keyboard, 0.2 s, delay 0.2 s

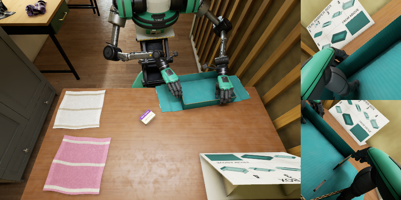R 142 717 539, 17 94 -29, 48 -34 -81, 96, tips 15 -13 123, 21 106 124, 4 106 125, -13 107 122, -28 104 102. L 405 748 496, 0 91 -41, -4 41 91, 42, tips 16 -23 123, 21 -82 125, 4 -79 125, -12 -75 122, -27 -88 109. Base. Camera 774, 0 84 55, 100 0 0

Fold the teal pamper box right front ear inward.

R> d22 r1 s1 L> z7
